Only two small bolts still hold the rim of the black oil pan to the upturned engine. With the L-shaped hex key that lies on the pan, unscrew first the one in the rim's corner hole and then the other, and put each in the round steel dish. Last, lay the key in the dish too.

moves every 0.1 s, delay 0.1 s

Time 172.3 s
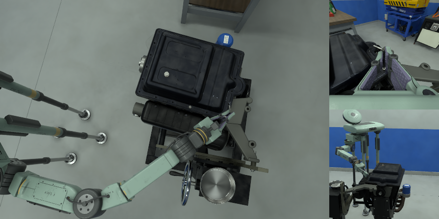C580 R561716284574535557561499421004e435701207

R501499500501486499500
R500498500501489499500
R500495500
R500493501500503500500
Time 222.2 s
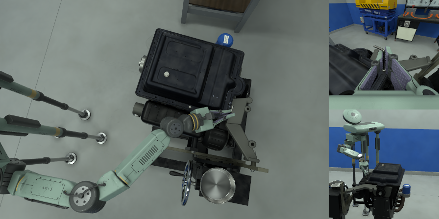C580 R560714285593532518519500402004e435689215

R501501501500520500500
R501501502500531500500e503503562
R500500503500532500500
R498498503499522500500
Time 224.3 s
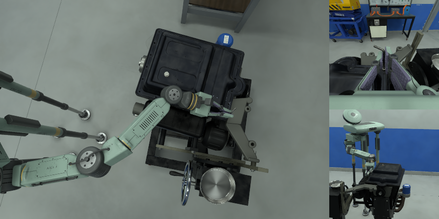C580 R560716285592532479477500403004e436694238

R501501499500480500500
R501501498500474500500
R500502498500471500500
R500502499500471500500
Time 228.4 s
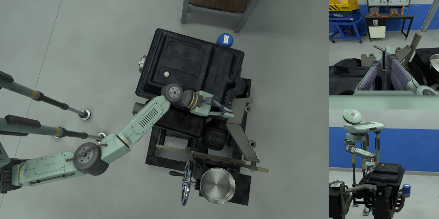C580 R560714286591532474473500404004e435692243

Re502505498
hold
R501502500e502509498
R501502500
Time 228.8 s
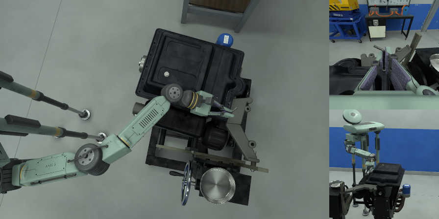C580 R560714286591532474473500404004e436694243

R500504499
R500504500
R500504500
R500505500500499501500
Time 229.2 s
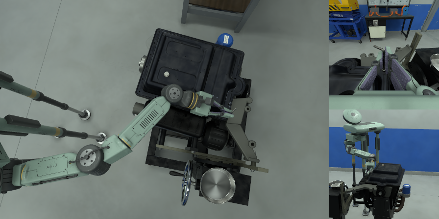C580 R560715285591531474473500404004e436695242

R500505500500496501500
R500505500500491501500
R501505499500485501500
R501505499500478502500
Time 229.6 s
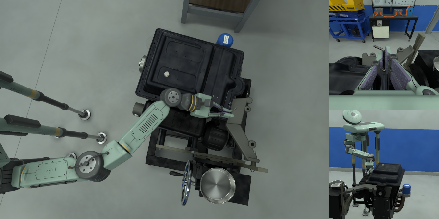C580 R560715285594531486485500401004e437693232

R501504498500473501500
R501505498499470501500
R500505499499472500500
R500505500499477500500
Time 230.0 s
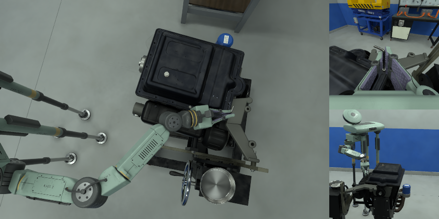C580 R560715284592532524525500403004e435692212

R500505500499482501500
R500505500499483502500e497496492
R500505500500485501500e499503493
R500505500500487501500e502514494
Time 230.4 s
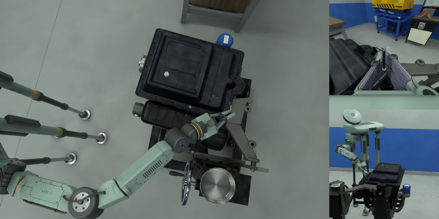C580 R560715284583532546548500412004e434691207

R501504501499488501500e503527495
R501503501499488501500
R500503500500488500500
R501503499501486500500
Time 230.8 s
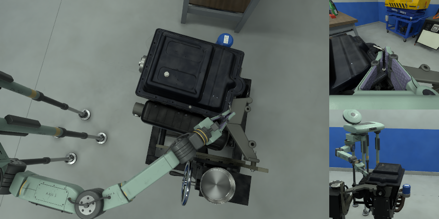C580 R561715284574533559563500422004e435703206

R501503499501486500500
R500501500500490500500
R500496501
R500494501500503500500
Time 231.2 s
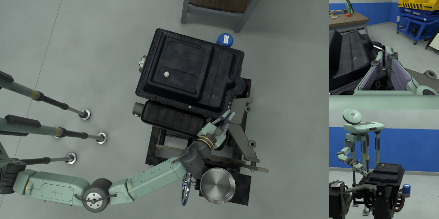C580 R561715283565533569573500432004e437709211

R500496501500509500500
R499499500500513500500
R499499501500513500500
R499499501500513500500
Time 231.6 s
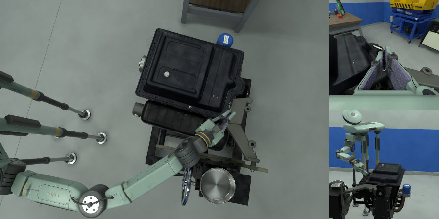C580 R561714284575532558561500421004e435702206

R499499501500513500500e495465502
R499500500500513501500
R499501501500513501500e498480509
R500499501501514500500
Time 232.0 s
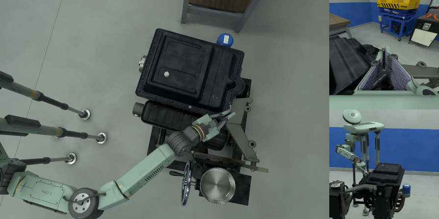C580 R560714284584533543546499411004e433689208

R500499501501515500500
R500499501501515500500
R501499501500514500500
R500500501500515500500
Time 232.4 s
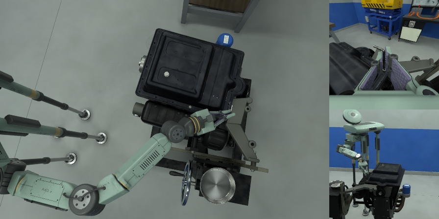C580 R560714285591533525526500403004e435690212

R500500501500515500500e501496520
R500500501500519500500
R501500501500529500500e502501554
R500501503500533500500
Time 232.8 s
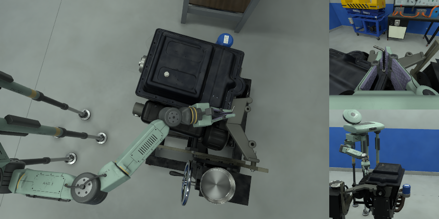C580 R561714285594533497496501400004e436690226

R499499503499524500500
R499500500499513500500
hold
hold
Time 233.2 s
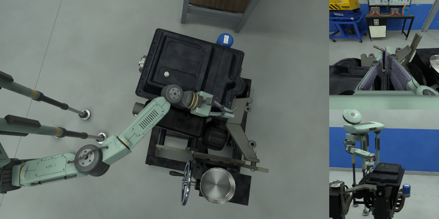C580 R560714285591532474473500404004e436693243

R500500500
hold
R500501500
R500502500
R500504500
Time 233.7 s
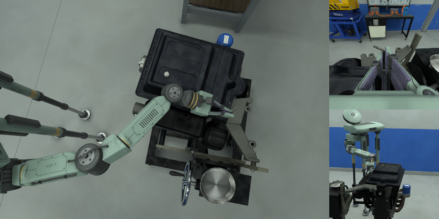C580 R560714286591532474473500404004e436693243

R500504500
R500504500
R500504500501499500500
R501504500501497500500
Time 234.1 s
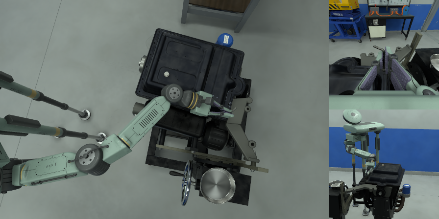C580 R560716286591532475473500404004e436694242

R501501500500492500500
R501501499500486500500
R501501498500479500500
R500501498500473500500
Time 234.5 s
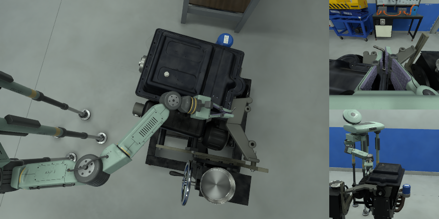C580 R560716285594532493493500400004e436691228

R500501499500470500500e496494449
R500501499500472500500
R500501500499477500500
R500502500499482500500
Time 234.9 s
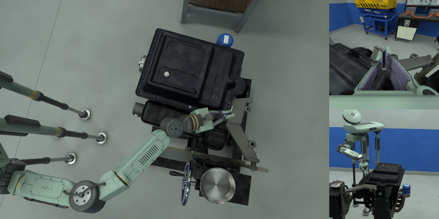C580 R560716284590532530531500405004e434689211

R499502500499485500500
R499502500500486501500e498498494
R500502500500488501500
R500501501500489500500
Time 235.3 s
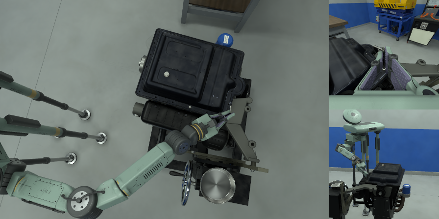C580 R560716284582532547550500413004e433689208

R500501501500489500500
R501500501500489500500
R500500500500489500500
R500500500501488500500
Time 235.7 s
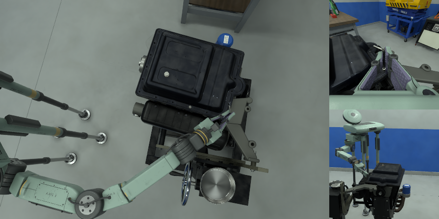C580 R561716284573533559563500422004e435702206

R501500500501486500500
R500498500501489499500
R499495501
R500494501500503499500
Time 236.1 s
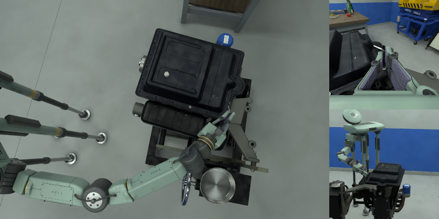C580 R561716283564532569573500432004e437709211

R500494501500508500500
R500499501500512500500
R499500500500512500500
R498499501500512500500
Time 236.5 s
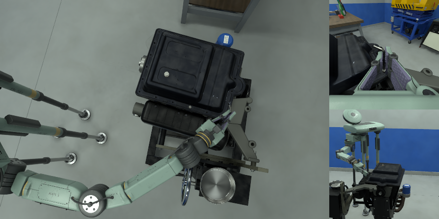C580 R561714284574532559562500422004e435702206

R499499500500512501500
R499500501500512501500e494462509
R500500500500512501500
R500501500500512501500
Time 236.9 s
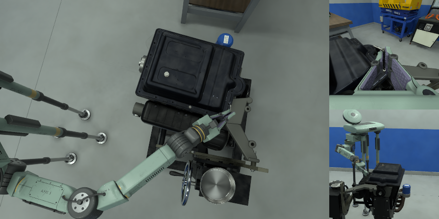C580 R560714284583532545548500412004e433686209

R500500501500512500500
R500499501501512500500
R500499501501512500500
R500499501500512500500
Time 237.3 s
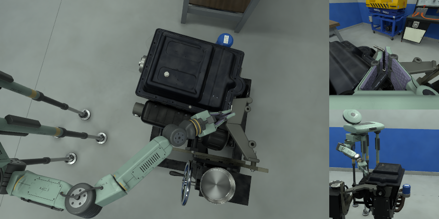C580 R560714284590532531532500405004e433686212

R500500501500512500500e502499514
R500500500500512500500
R500500501500512500500e501496518
R500500501500516500500
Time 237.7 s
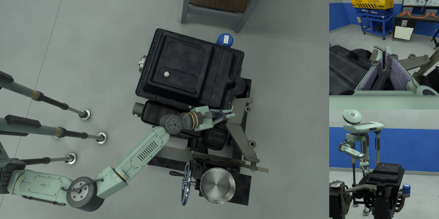C580 R560714285593532515515500401004e434685218

R501500502500527500500
R501500503500533500500
R499500504500526500500
R498500501499514500500
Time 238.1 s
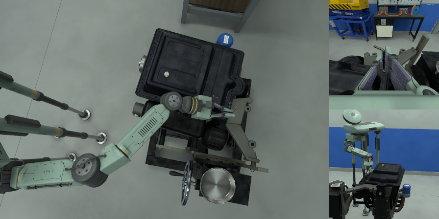C580 R560714286592532479478501403004e435690240

R499501498499506500500
hold
hold
R500499500
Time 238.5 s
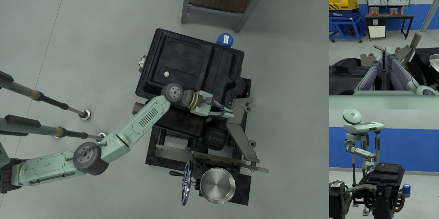C580 R560714286591532474472500404004e435691244

hold
R500500501
R500500501
R500499501
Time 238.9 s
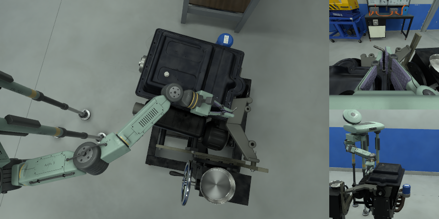C580 R560714286591532474472500404004e435691244

R500499500
hold
hold
R500502500
R500504499
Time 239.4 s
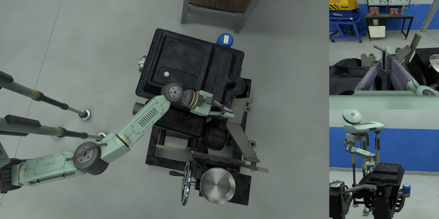C580 R560714286591532474472500404004e435691244

R501505499
R501504500500499499500
R500504501
R500504500501498500500
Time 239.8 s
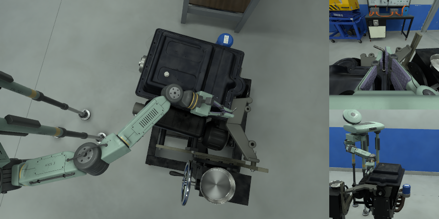C580 R560715286592531474473500404004e435692243

R500504500501493501500
R500504499500488501500
R501504499500481501500
R501504499500475501500e498487451
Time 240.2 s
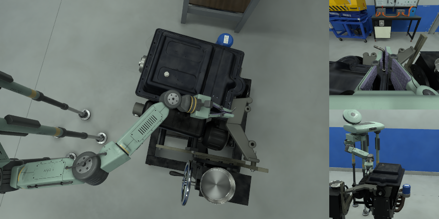C580 R560715285595531490490500401004e436688231

R500504498500471501500e496490449
R500505498499470501500e494494455
R500504498500477501500e496497471
R500504499500485501500e497498485
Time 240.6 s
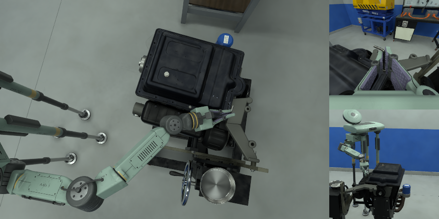C580 R560715285591531527528501404004e433685213

R500504500499489500500e498497493
R499505500499490500500
R499506499499490501500
R499506500499490502500e496484508
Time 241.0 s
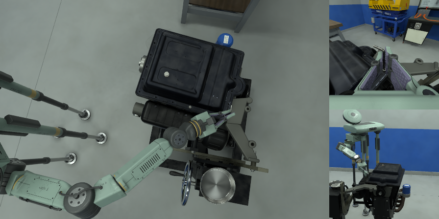C580 R560715284586531541543500410004e432683211

R500507503499491501500e500500502
R500507504499492501500e506530486
R501505500500492501500e509549478
R501504498501491501500e506544483
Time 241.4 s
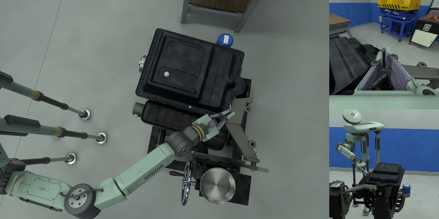C580 R560715284580532550553499415004e434691208

R500503498501491500500
R500503499501491500500
R501503499500491501500
R501503499500490501500
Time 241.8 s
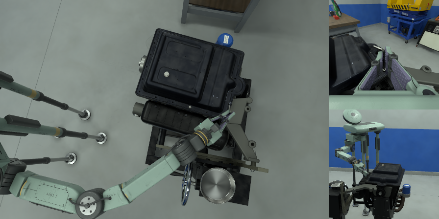C580 R561715284573531561564500423004e435704206

R501503499500488500500
R500501500500490500500
R500496501
R500493501500502499500
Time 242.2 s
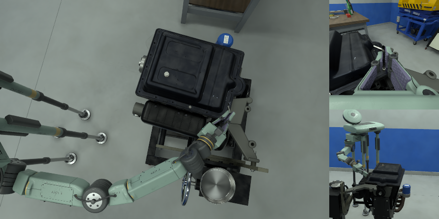C580 R561716283565532569573500432004e437709211

R499494501501508499500
R500499500500511500500
R500500500500512500500
R499499501500512500500
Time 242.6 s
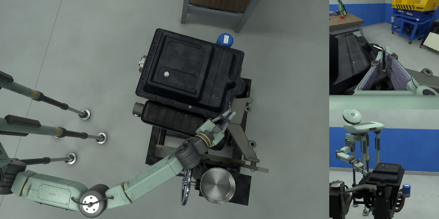C580 R561714284574531560563500422004e435702206

R499500500500512500500e495465500
R499500500500512501500
R499500501500512501500e495468511
R499499501500512501500
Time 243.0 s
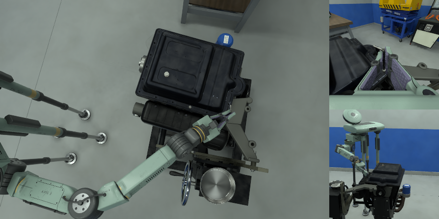C580 R560714284583532546549499413004e433687208

R500501501501512501500e500496507
R501500501501512500500
R501499501501512500500
R500499500500513500500
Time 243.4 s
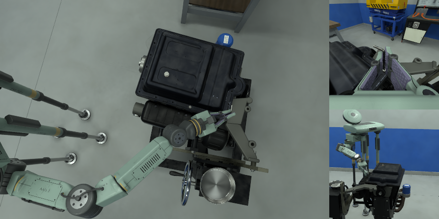C580 R560714284590532531533501405004e434687211

R500500501500513500500
R500500501500512500500e501496516
R500500501500512500500e500491520
R500499501500516500500
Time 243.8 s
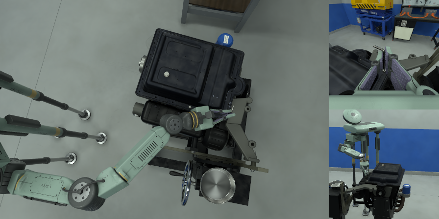C580 R560714285594532514515501401004e434686217

R501500502500528500500e503504553
R501501502500533500500
R498501504499525500500
R498501500499513500500
